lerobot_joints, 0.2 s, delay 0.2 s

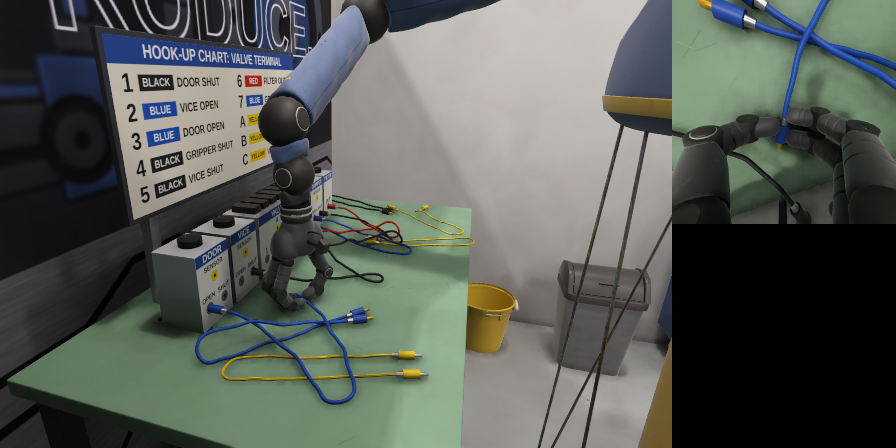R joints 78 30 -114 92 -60 -9 112, 720 -145 856, -2 3 -100, 78 63 0, 6, tips 0 -16 158, 15 12 160, -15 13 160. Torso joints 938. Base. Camera 673 595 1287, -3 -94 -33, -100 3 0
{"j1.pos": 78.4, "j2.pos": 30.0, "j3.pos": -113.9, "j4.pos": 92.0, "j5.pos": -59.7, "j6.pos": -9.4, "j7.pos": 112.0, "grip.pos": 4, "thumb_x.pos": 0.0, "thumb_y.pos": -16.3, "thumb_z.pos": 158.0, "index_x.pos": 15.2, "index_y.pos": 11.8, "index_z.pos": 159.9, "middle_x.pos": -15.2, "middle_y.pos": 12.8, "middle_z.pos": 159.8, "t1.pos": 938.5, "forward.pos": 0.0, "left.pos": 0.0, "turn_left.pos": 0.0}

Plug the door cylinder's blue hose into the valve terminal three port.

{"j1.pos": 78.7, "j2.pos": 30.1, "j3.pos": -113.8, "j4.pos": 92.4, "j5.pos": -60.0, "j6.pos": -9.3, "j7.pos": 112.2, "grip.pos": 0, "thumb_x.pos": 0.0, "thumb_y.pos": 3.8, "thumb_z.pos": 144.4, "index_x.pos": 15.2, "index_y.pos": -5.4, "index_z.pos": 149.8, "middle_x.pos": -15.2, "middle_y.pos": -5.0, "middle_z.pos": 149.0, "t1.pos": 938.5, "forward.pos": 0.0, "left.pos": 0.1, "turn_left.pos": 0.0}
